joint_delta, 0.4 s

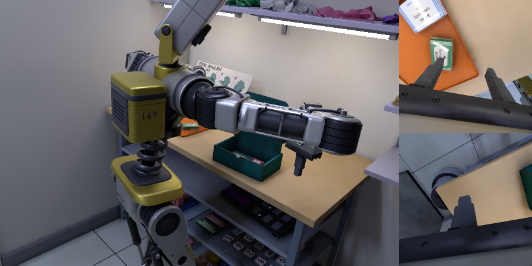R joints 94 62 -104 116 -93 80 -127, 390 -261 132, 0 0 -100, 0 100 0, 0. L joints 59 75 -69 103 -99 83 -2, 397 391 98, 0 -1 -100, -49 -87 1, 76. Torso joints 452. Base. Camera -428 -861 660, 52 76 -40, 84 -54 8

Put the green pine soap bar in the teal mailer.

L493507509395515485454500
